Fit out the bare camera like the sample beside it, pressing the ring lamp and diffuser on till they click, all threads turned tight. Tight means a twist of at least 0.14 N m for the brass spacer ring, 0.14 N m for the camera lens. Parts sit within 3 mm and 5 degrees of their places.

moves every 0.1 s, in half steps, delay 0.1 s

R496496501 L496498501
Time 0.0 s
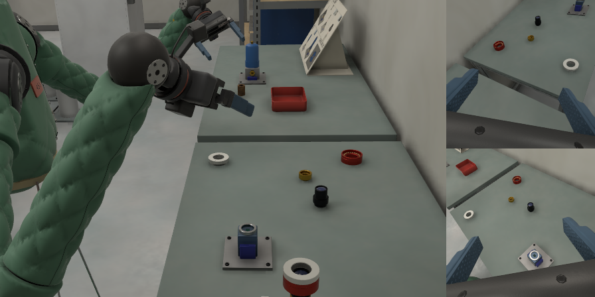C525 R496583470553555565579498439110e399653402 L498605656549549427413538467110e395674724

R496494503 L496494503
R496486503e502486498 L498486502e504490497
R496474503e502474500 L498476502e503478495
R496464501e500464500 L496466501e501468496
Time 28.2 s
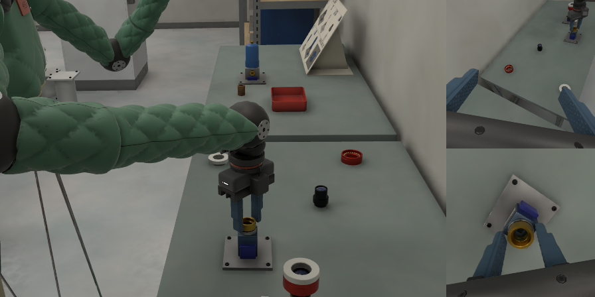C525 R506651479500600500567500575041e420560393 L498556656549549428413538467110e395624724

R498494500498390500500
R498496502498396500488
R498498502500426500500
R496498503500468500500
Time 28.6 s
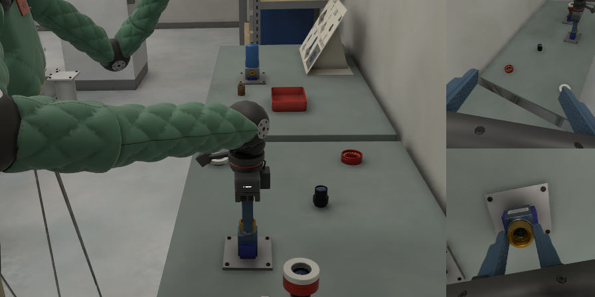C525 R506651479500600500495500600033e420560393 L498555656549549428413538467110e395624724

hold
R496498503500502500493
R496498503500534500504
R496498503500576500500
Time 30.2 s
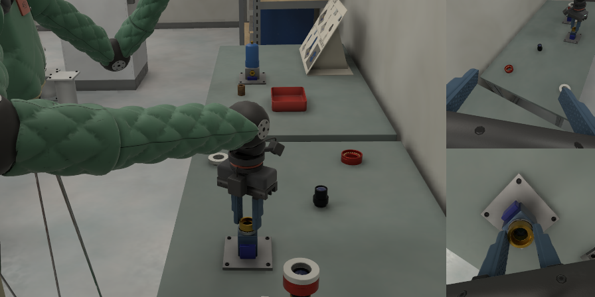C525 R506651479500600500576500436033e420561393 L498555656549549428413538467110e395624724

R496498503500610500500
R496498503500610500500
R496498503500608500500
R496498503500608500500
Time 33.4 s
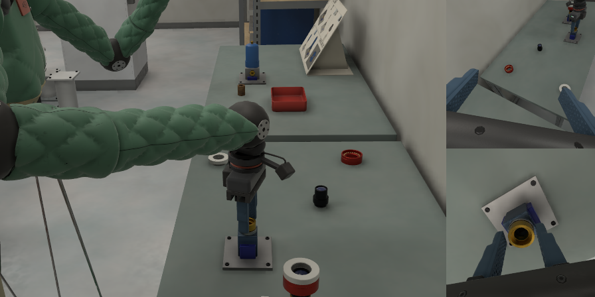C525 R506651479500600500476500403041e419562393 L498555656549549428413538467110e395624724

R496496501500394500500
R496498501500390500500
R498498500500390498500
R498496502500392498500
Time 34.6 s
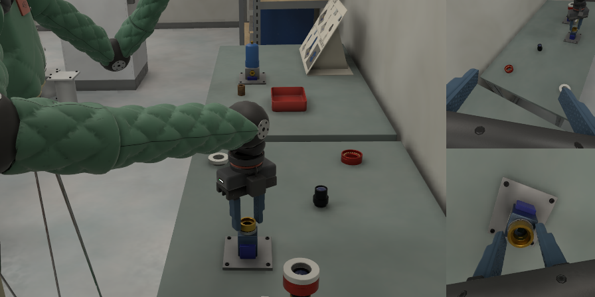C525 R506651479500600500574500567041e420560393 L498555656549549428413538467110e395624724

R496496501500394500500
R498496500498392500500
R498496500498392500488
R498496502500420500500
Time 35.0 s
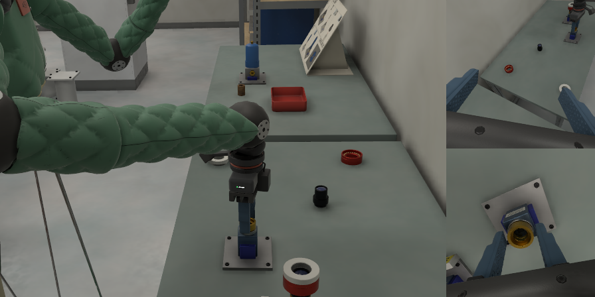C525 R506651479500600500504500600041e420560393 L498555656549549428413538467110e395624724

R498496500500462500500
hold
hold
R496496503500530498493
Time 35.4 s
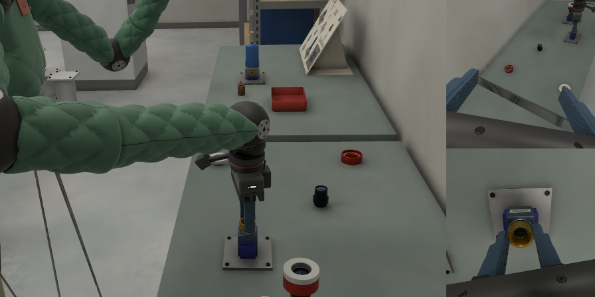C525 R506651479500600500487500599033e420560393 L498555656549549428413538467110e395624724

R496498503500574498504
R496498503502600500500e507510505
R496498503502606500500
R496498503500608500500
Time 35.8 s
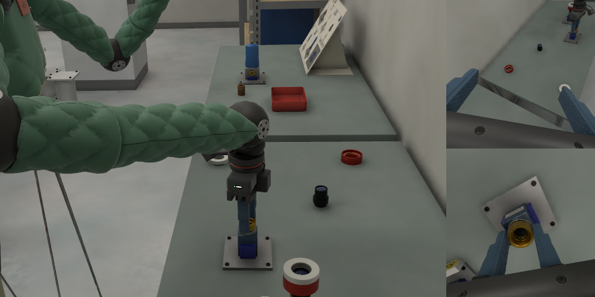C525 R506651479500600500542500591033e420560393 L498556656549549428413538467110e395624724

R496498503502608500500
R496498503502608500500
R496496503502608500500
R496496503502610500500
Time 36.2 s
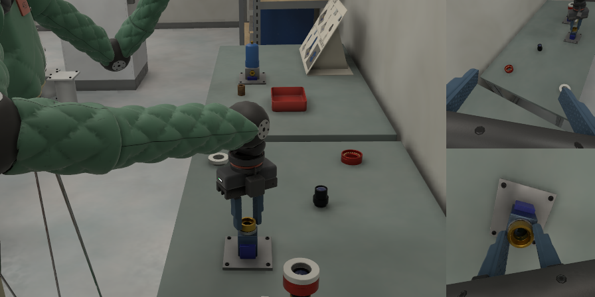C525 R506651479500600500597500523033e420560393 L498556656549549428413538467110e395625724

R496496503500610500500
R496496503500608500500
R496496503500608498500
R496496503500608498500
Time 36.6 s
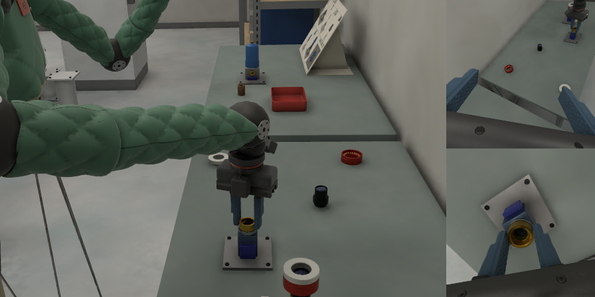C525 R506651479500600500583500445033e420561393 L498555656549549428413538467110e395625724

R496496503502610500500
R496496503502610500500
R496496503500608500500
R496496503500608500500
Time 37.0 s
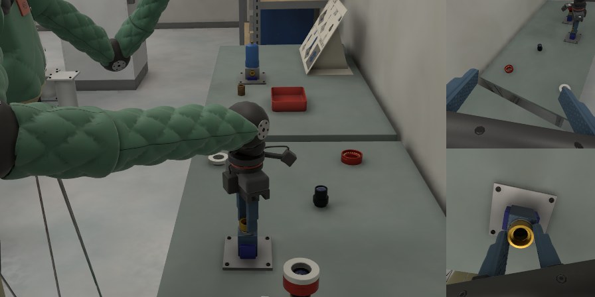C525 R506651479500600500526500404033e419562393 L498555656549549428413538467110e395625724

R496498503500608500500e507512505
R496496503500606500500
R496496503502608500500
R496496503502608500500
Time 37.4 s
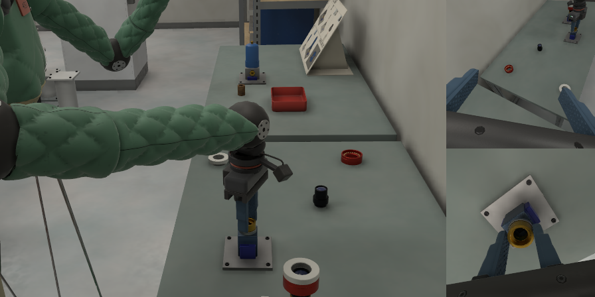C525 R506651479500600500448500415033e419562393 L498556656549549428413538467110e395625724

R496496503500606500500
R496496503500606500500
R496496503502610500500
R496496503502588500500
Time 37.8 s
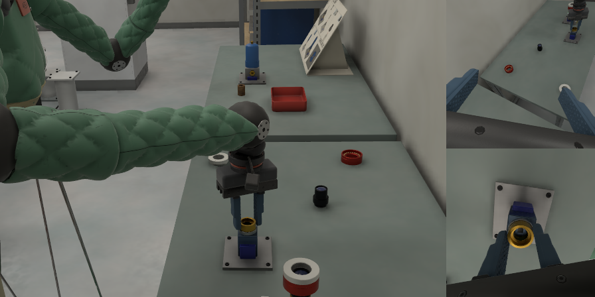C525 R506651479500600500402500479033e419563393 L498555656549549428413538467110e395625724

R496496503500544500500
R496496503500512500500
hold
hold
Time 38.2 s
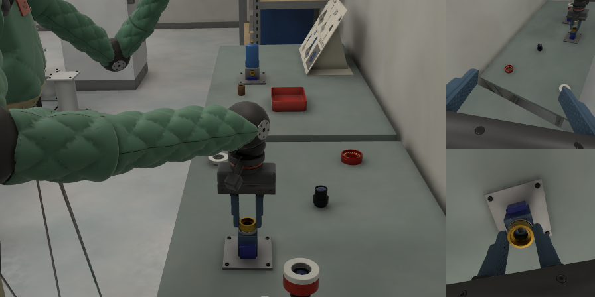C525 R506651479500600500400500510033e419564393 L498555656549549428413538467110e395625724

R496496501500500500500
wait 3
R498496502500498500510
R498496502500498500508
hold
hold
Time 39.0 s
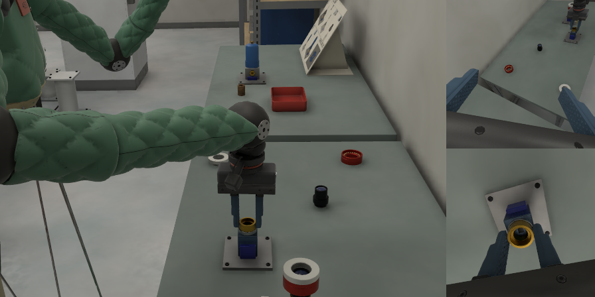C525 R506651479500600500400500510037e419564393 L498555656549549428413538467110e395625724

R498496500500486500500
R496496501500448500500
R496498501500414498500
R498498500500396498500
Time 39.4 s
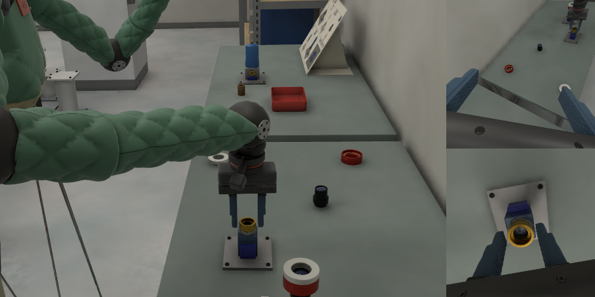C525 R506651479500600500400500493041e419564393 L498556656549549428413538467110e395624724

R498496500500392500500
R498494500500392500500
R498496500500392500500
R496498501500394500500
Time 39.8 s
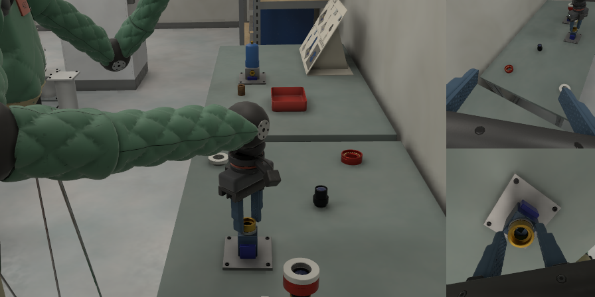C525 R506651479500600500436500423041e419563393 L498555656549549428413538467110e395624724

R496496501500394500500
R498496500500392498500
R498496502500390498500
R496496503498392500500
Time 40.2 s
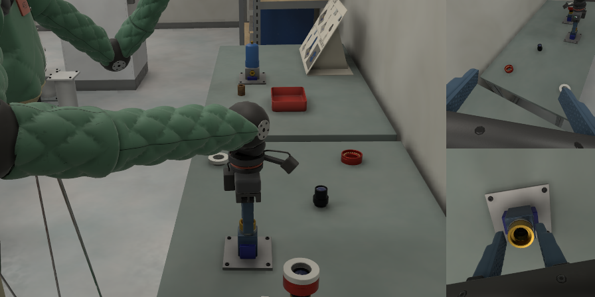C525 R506652479501600500522500402041e419562393 L498555656549549428413538467110e395624724

R496496501498392500500
R498496500500392500500
R498496500500394500500
R498498500500394500500
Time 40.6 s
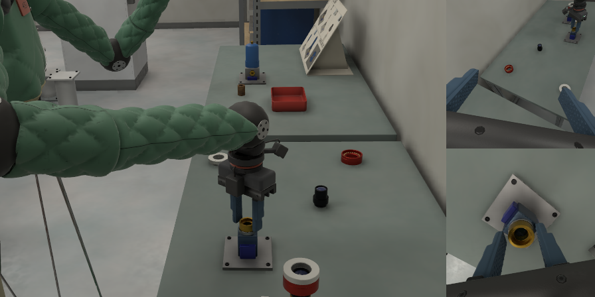C525 R506651479500600500580500441041e420561393 L498556656549549428413538467110e395624724

R496498501500392500500
R496496501500394500500
R498496502500390500500
R498496502500390500500
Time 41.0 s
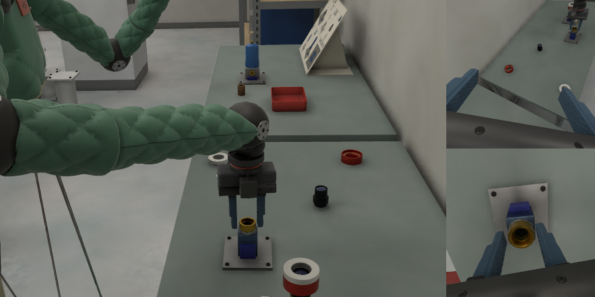C525 R506652479500600500599500517041e420561393 L498555656549549428413538467110e395624724

R498496500500392500500
R498496500500392500500
R496496501500404498484
R496496503500442498500
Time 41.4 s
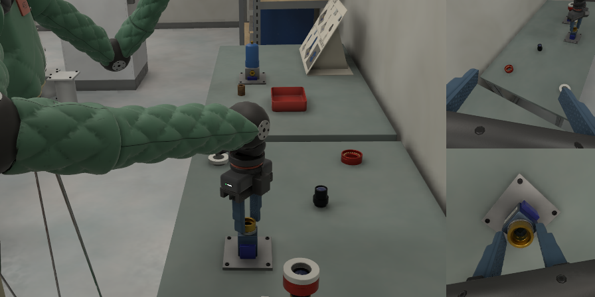C525 R506651479500600500555500584041e420560393 L498555656549549428413538467110e395624724

R498496502498480500500
hold
hold
hold
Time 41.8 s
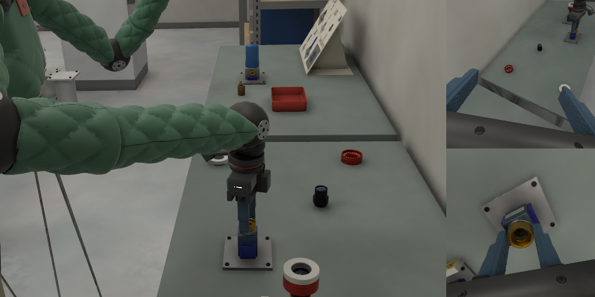C525 R506652479500600500531500595033e420560393 L498555656549549428413538467110e395624724

R498496502500548500490
R498496502500594500500
R498496500500610500500e507510505
R498496500500610500500
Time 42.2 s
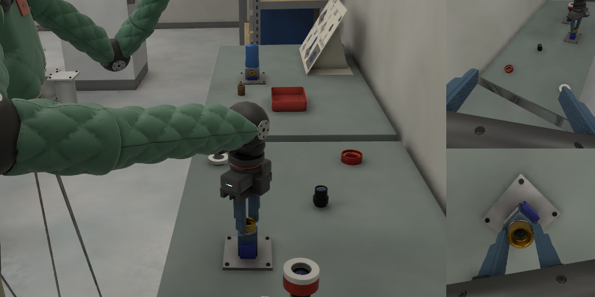C525 R506652479500600500576500565033e420560393 L498555656549549428413538467110e395624724

R498496502500610500500
R498496502500612500500
R498496500500610498500
R498496500500610498500
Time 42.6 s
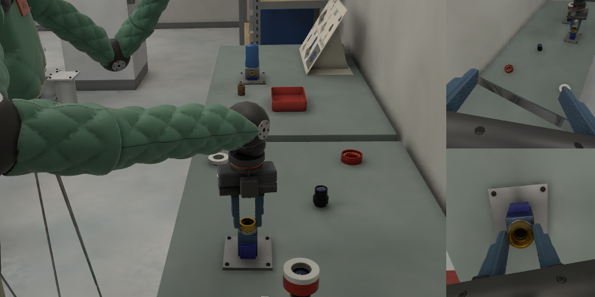C525 R506652479500600500600500498033e420561393 L498555656549549428413538467110e395624724

R496496501500610500500
R496496501500610500500
R496496501500610498500
R496496503500610498500
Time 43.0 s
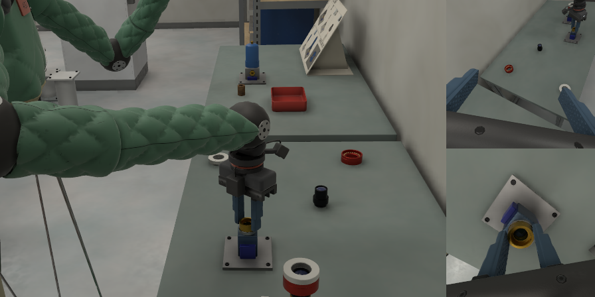C525 R506652479500600500558500418033e420562393 L498556656549549428413538467110e395624724

R496496503500610500500
R496496503500608500500
R496496503500610500500
R496496503500612500500
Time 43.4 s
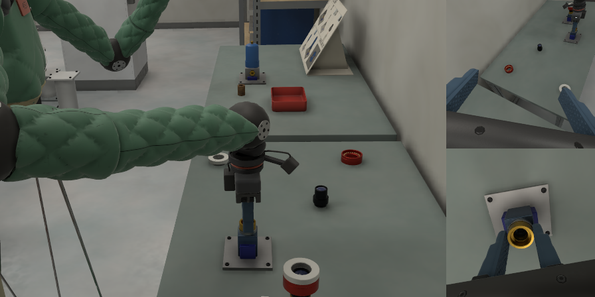C525 R506652479500600500478500402033e419563393 L498555656549549428413538467110e395624724

R496496503500606500500
R496496503500592500500e507510505
R496496503500576498500
R496496503500564500500
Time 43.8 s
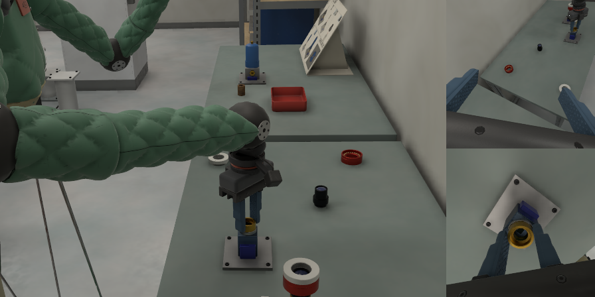C525 R506652479500600500425500434033e419563393 L498555656549549428413538467110e395624724

R496496503502554500500
R496496503502542500500
R496496503502536500500
R496496503502534500500
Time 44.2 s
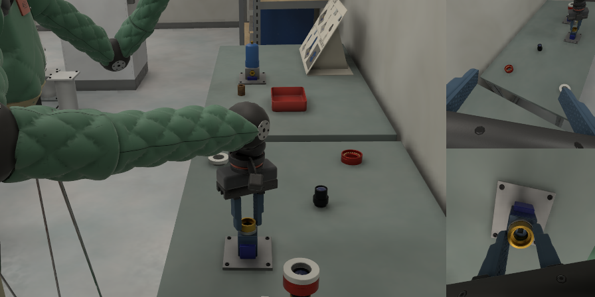C525 R506652479500600500406500466033e419563393 L498556656549549428413538467110e395624724

R496496503500534500500
R496496503500536498500
R496496503502532498500
R496496503502524500500
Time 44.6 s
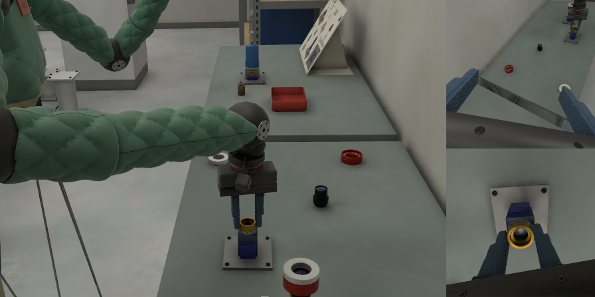C525 R506652479500600499400500491033e419564393 L498555656549549428413538467110e395624724

R496496501500492500500
hold
hold
hold
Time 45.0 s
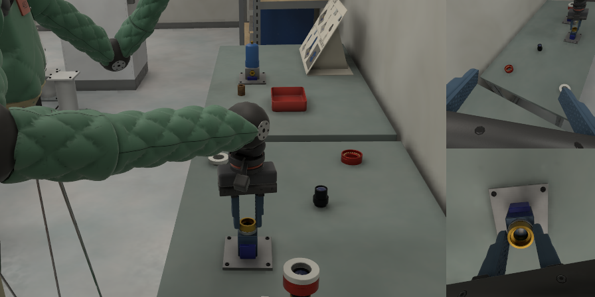C525 R506652479500600500400500492033e419563393 L498556656549549428413538467110e395624724

hold
R496496503500508500500
R496496503500516500500
R496496503500520500500
R496496503500520500500
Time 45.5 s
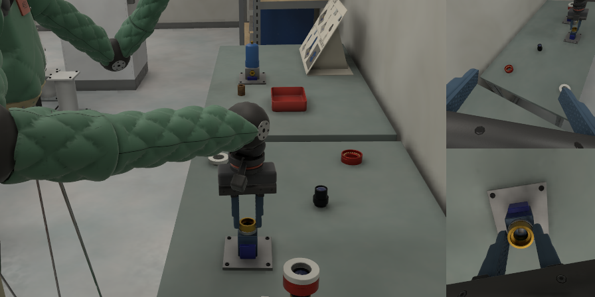C525 R506652479500600500400500499033e419564393 L498555656549549428413538467110e395624724

hold
hold
hold
R496496501500502500524
hold
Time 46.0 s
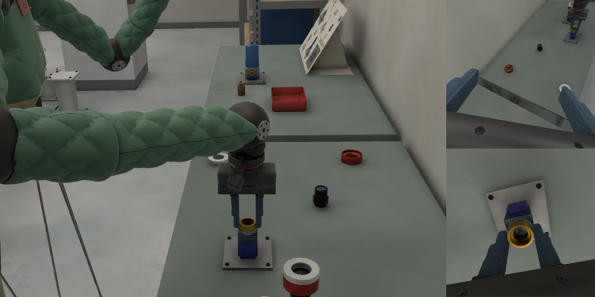C525 R506652479500600500400500506033e419564393 L498556656549549428413538467110e395624724

hold
hold
hold
hold
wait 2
